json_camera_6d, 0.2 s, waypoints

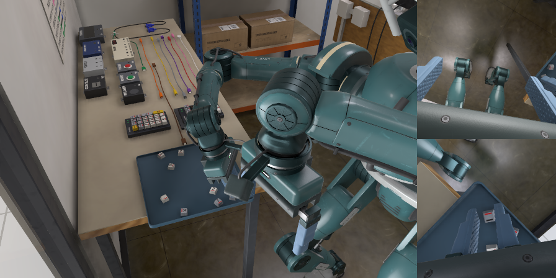R 66 122 825, 37 77 52, -27 63 -73, 21. L 98 118 506, 4 77 64, -53 -53 67, 110. Base. Camera 1465, -4 -77 -64
{"right": {"position": [0.066, 0.122, 0.825], "rotation": [0.888, -0.130, -0.442, -0.271, 0.629, -0.729], "gripper": 0.021}, "left": {"position": [0.098, 0.118, 0.506], "rotation": [-0.849, 0.362, -0.385, -0.527, -0.528, 0.666], "gripper": 0.110}, "base": [0.000, 0.000, 0.000]}

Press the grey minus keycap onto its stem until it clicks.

{"right": {"position": [0.066, 0.122, 0.825], "rotation": [0.888, -0.130, -0.440, -0.271, 0.626, -0.731], "gripper": 0.021}, "left": {"position": [0.098, 0.118, 0.506], "rotation": [-0.849, 0.362, -0.384, -0.527, -0.528, 0.666], "gripper": 0.110}, "base": [0.000, 0.000, 0.000]}
